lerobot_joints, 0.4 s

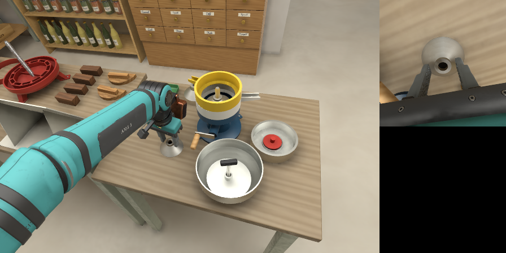R joints 9 11 104 0 65 9, 725 -103 42, -1 0 -100, 30 96 -1, 46. Camera 274 -343 721, 60 20 -78, 18 -98 -12
{"j1.pos": 8.7, "j2.pos": 10.5, "j3.pos": 104.1, "j4.pos": -0.3, "j5.pos": 65.4, "j6.pos": 8.7, "grip.pos": 42}

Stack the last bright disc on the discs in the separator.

{"j1.pos": 8.7, "j2.pos": 10.4, "j3.pos": 104.4, "j4.pos": -0.4, "j5.pos": 64.7, "j6.pos": 8.7, "grip.pos": 5}
